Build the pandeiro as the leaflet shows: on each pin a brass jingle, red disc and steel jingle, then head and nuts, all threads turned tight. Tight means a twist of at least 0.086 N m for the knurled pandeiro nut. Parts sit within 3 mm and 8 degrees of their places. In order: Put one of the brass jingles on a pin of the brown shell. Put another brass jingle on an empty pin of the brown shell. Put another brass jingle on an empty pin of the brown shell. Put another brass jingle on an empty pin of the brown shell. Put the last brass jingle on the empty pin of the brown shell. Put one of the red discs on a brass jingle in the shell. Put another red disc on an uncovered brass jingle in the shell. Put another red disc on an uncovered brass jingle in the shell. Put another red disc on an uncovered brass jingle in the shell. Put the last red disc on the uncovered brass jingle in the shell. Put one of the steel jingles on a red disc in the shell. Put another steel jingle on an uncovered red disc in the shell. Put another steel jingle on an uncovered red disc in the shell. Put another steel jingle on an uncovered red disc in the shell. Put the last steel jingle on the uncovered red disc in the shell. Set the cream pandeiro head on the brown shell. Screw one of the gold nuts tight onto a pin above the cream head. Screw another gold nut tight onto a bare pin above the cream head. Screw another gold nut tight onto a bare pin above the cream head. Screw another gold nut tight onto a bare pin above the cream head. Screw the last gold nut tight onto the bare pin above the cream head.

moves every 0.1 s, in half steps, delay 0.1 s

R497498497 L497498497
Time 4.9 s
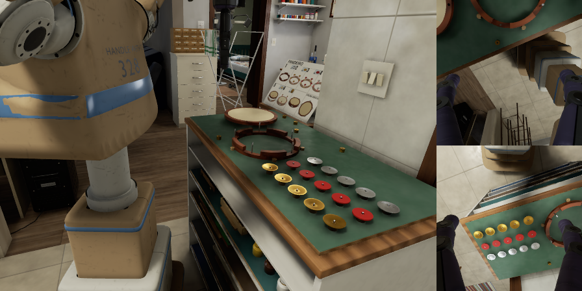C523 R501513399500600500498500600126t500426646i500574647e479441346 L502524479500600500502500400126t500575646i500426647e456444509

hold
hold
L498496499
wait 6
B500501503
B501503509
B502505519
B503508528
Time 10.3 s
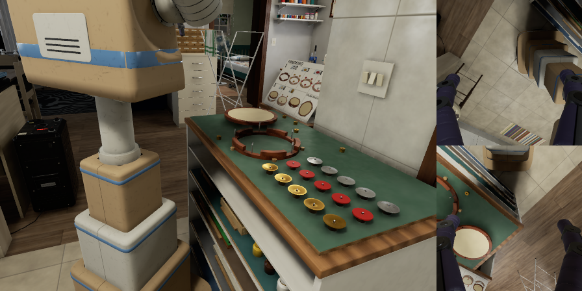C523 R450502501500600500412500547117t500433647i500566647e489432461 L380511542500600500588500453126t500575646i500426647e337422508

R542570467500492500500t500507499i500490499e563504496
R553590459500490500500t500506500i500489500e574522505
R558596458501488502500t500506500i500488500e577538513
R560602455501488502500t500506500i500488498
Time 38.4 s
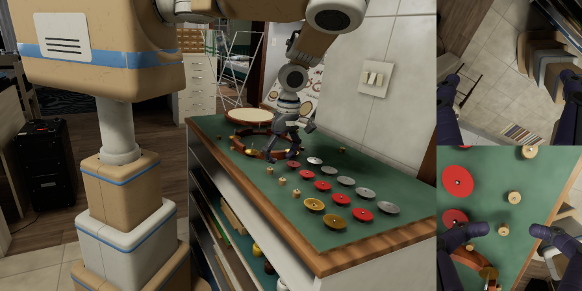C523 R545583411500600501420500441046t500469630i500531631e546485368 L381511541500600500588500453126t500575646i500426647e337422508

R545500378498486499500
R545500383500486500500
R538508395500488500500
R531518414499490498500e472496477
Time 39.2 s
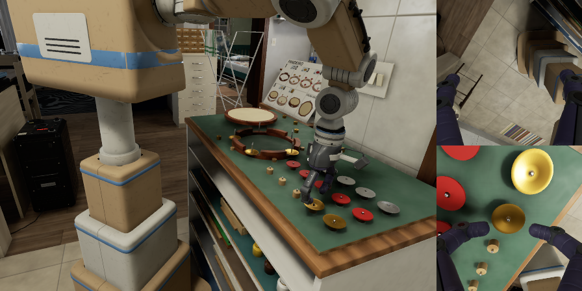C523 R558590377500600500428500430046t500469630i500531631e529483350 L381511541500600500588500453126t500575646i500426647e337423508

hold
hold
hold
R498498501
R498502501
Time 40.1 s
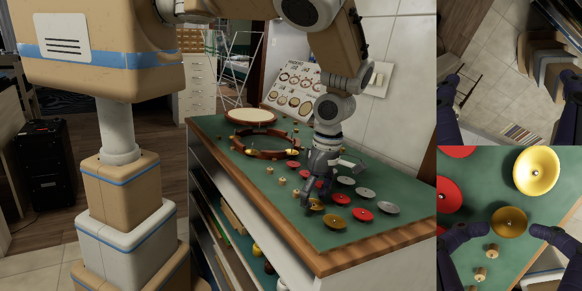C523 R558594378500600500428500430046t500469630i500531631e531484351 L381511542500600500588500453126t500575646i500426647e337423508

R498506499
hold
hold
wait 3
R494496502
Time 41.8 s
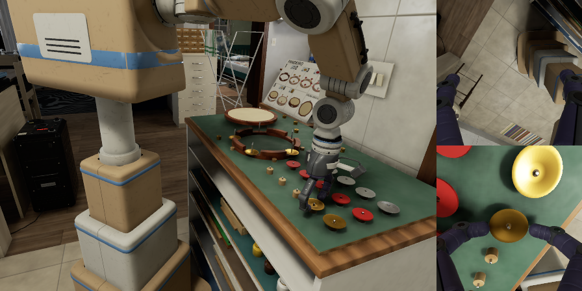C523 R558595378500600499428499431046t500469630i500531631e532485352 L381511541500600500588500453126t500575646i500426647e337423508

hold
Rt500505500i500495500
Rt500505498i500495498
hold
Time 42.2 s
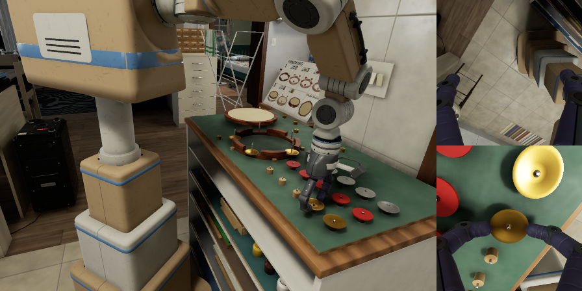C523 R558595378501600500428500430039t500472631i500528631e531485351 L381511541500600500588500453126t500575646i500426647e337423508

R498496499t500504499i500495498
R498484499
R498466501
R496444514
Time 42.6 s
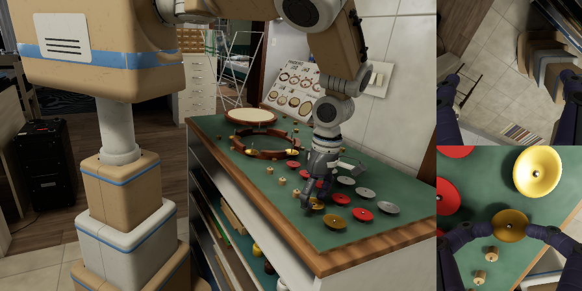C523 R558593378501600500428500430036t500474630i500527630e531484351 L381511541500600500588500453126t500575646i500426647e337423508

R493434533500498500500t500503499e493486496
R487452570500496500500e520496517
R485476605500496500500e550510542
R484492628501494502500t500504499i500495499e572518566
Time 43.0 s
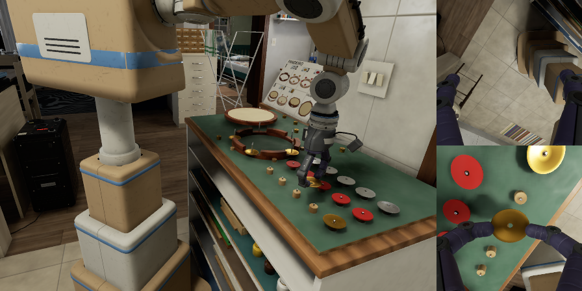C523 R557583387501600500429501429036t500474630i500527630e530481351 L381511541500600500588500453126t500575646i500426647e337422508

R484496636501494502500e579522585
R482498637500494500500i500495498
R481498635500494500500i500494498
R481496633500494500500
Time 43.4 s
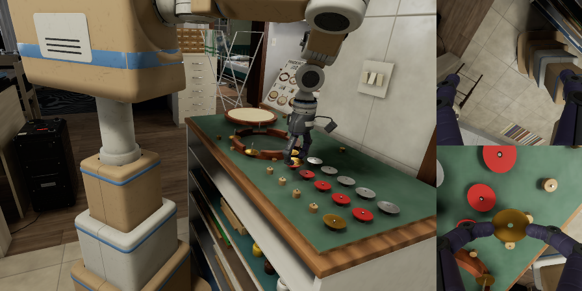C523 R554583418500600500433500426036t500475630i500527631e549485373 L381511542500600500588500453126t500575646i500426647e337422508

R479496633502494501500
R480496635502494501500
R480498635502494499500
R481498635500494500500
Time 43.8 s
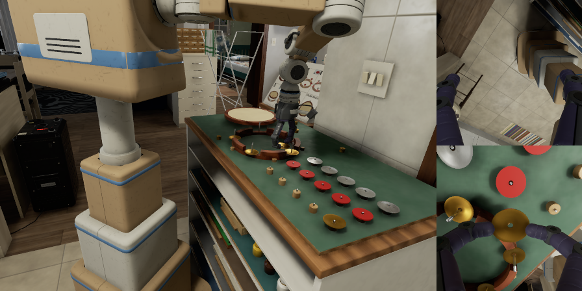C523 R550583446500600500436500423036t500475630i500527631e558487400 L381511542500600500588500453126t500575646i500426647e337422507

R481498635500494500500e498504642
R481496635502494499500e486498637
R480496631502494499500
R481496633502494499500
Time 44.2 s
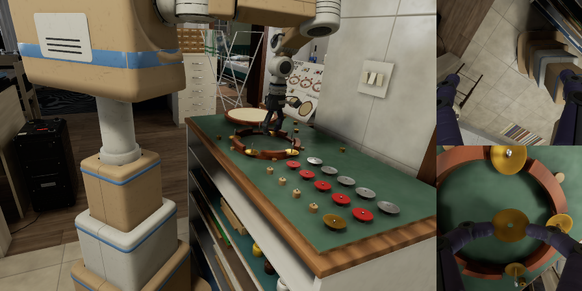C523 R548583470500600500439500421036t500475630i500527631e557488421 L381511542500600500588500453126t500575646i500426647e337422507

R481496635502494499500
R483496626501494498500
R484496615501494498500
R487496589
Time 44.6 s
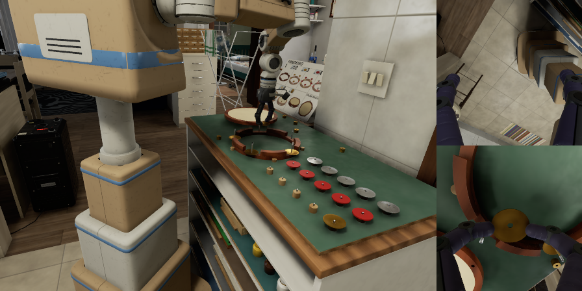C523 R544583497499600500442499418036t500475630i500527631e548489446 L381511542500600500588500453126t500575646i500426647e336423507

R491498555502498499500
R495498526502498499500
hold
hold
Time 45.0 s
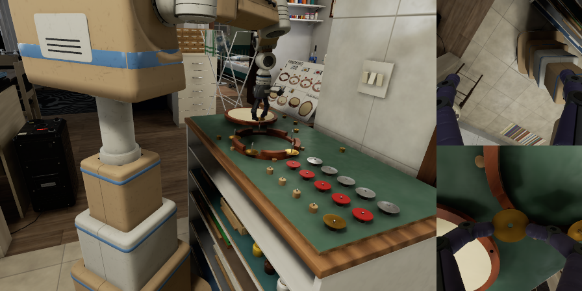C523 R542583508500600500444500417036t500475630i500527631e537490459 L380511542500600500588500453126t500575646i500426647e336423507

hold
hold
hold
R500498494
R502498491
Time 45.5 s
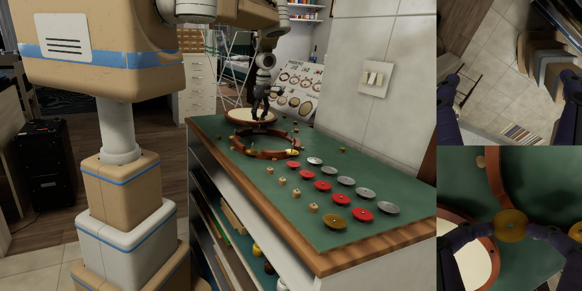C523 R543583508500600500444500417036t500475630i500527631e537490459 L381511542500600500588500453126t500575646i500426647e336423507

hold
hold
hold
R498504501
R499512502
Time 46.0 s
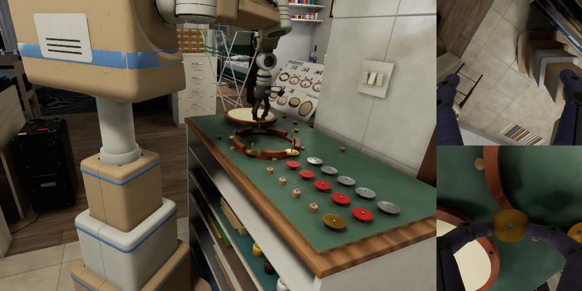C523 R543583508500600500444500417036t500475630i500527631e538490459 L381511542500600500588500453126t500575646i500426647e336423507

R500516500
R499518498
R499530496
R499542496
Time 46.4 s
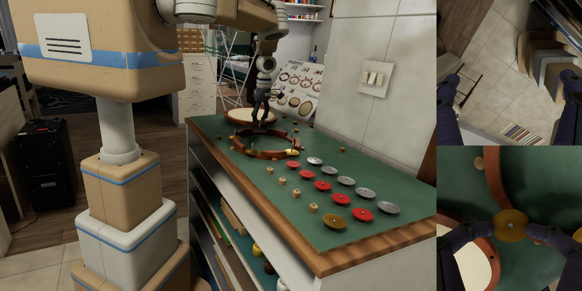C523 R543586508500600500444500417036t500475630i500527631e536492460 L381511542500600500588500453126t500575646i500426647e336423507

R499542496
R499530496
R499512496
hold
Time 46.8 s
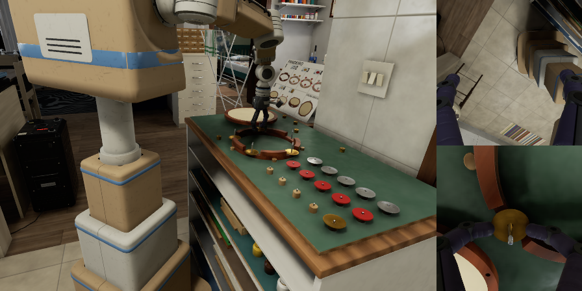C523 R543595508500600500444500417036t500475630i500527631e533498462 L381511542500600500588500453126t500575646i500426647e336423507

R499498496
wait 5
R497496497
hold
hold
hold
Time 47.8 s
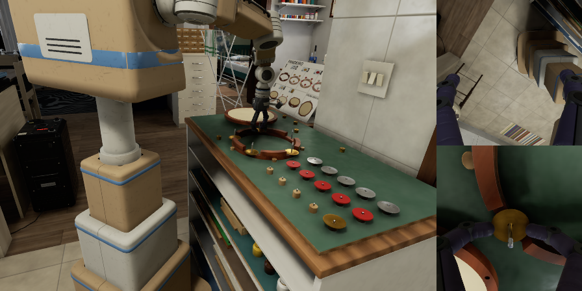C523 R543595508500600500444500417036t500475630i500527631e533498462 L381511542500600500588500453126t500575646i500426647e336423507

Rt500502498i500495498
R499496496t500499499i500499499
Rt500495500i500503500
Rt500494501i500504500
Rt500495500i500505500
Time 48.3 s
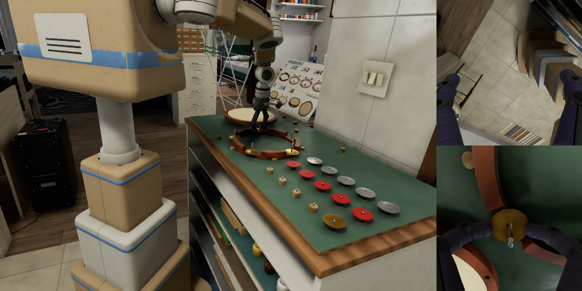C523 R543595508500600500444500417042t500470630i500529630e533498462 L381511542500600500588500453126t500575646i500426647e336423507

Rt500498500i500503500
Ri500501500
hold
R499488496
R499474496
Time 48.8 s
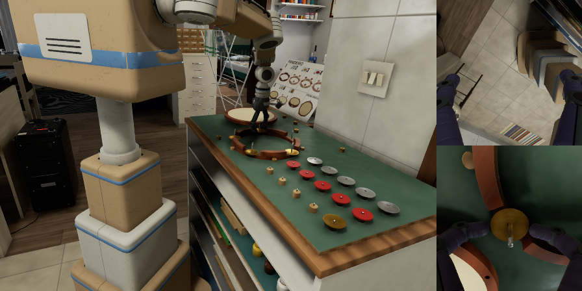C523 R543595508500600500444500417046t500468630i500531630e533498462 L381511542500600500588500453126t500575646i500426647e336423507

R501456489
R502440479
R505442453500502500500
R509464418498504501500
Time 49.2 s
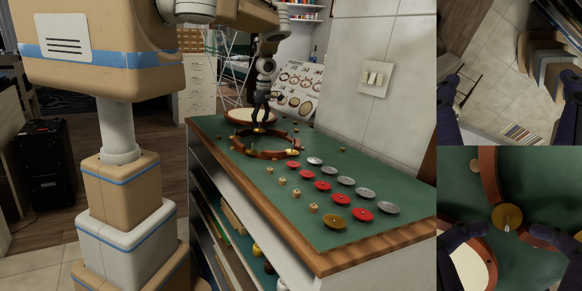C523 R544585505500600501443501418046t500468630i500531630e541491455 L380511542500600500588500453126t500575646i500426647e336423507

R515484389498504501500
R519494373501504502500
R519498365501506502500e555490382
R518500363499506502500
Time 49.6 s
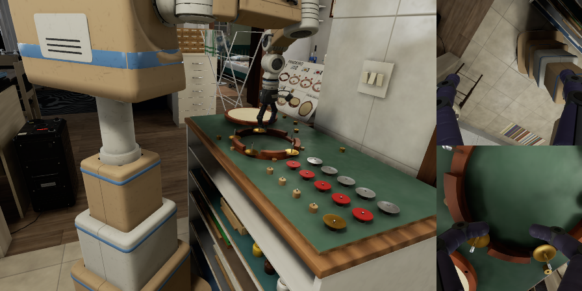C523 R547583484500600501441501419046t500468630i500531630e551489439 L381511542500600500588500453126t500575646i500426647e336423507

R517500366498504501500
R518500363498504501500
R519498365498506501500
R519498365498506501500
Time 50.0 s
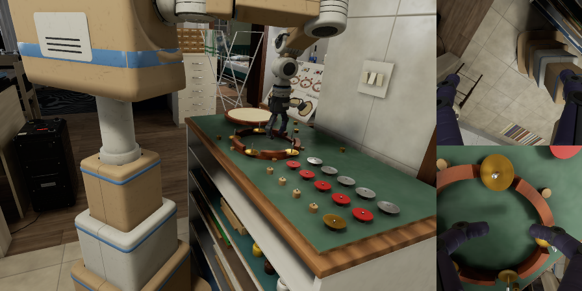C523 R551583457500600501438501422046t500468630i500531630e558488413 L381511542500600500588500453126t500575646i500426647e336422508

R517500366498506501500
R517500366
R518498370500504500500
R517498368500506500500
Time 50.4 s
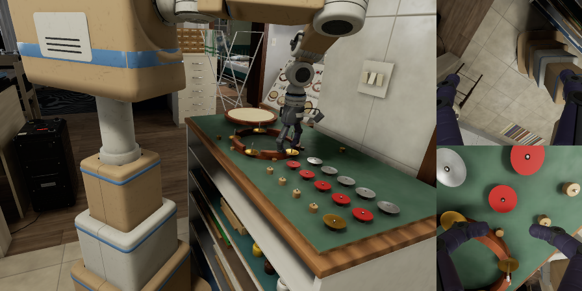C523 R554583429500600500435500424046t500468630i500531630e555486387 L381511541500600500588500453126t500575646i500426647e337422508

R517498368500506500500e439490391
R518498370500506500500e434490403
R515498368e433490414
R517498366498506501500e434486426
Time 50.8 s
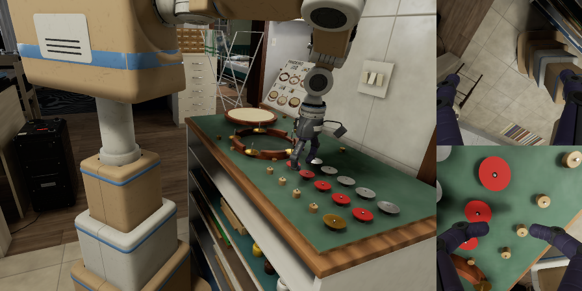C523 R558584403500600501432500427046t500468630i500531630e543484363 L381511541500600500588500453126t500575646i500426647e337423507

R517498366498506501500e436486438
R519498365499506498500
R516504378499504498500
R513512396
